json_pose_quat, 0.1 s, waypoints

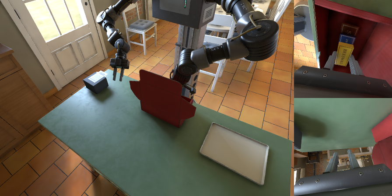R 563 -73 930, 67 43 -60, -55 83 -3, 30. L 460 248 885, 4 -25 -97, 98 18 -1, 39. Camera 945 596 1509, -47 -52 -71, -70 72 -6
{"right": {"position": [0.563, -0.073, 0.930], "rotation": [0.430, -0.266, 0.855, 0.117], "gripper": 0.030}, "left": {"position": [0.460, 0.248, 0.885], "rotation": [0.097, 0.636, 0.761, -0.085], "gripper": 0.039}}

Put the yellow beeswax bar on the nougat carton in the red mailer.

{"right": {"position": [0.564, -0.072, 0.931], "rotation": [0.430, -0.265, 0.855, 0.114]}, "left": {"position": [0.462, 0.250, 0.863], "rotation": [0.099, 0.635, 0.761, -0.084], "gripper": 0.034}}
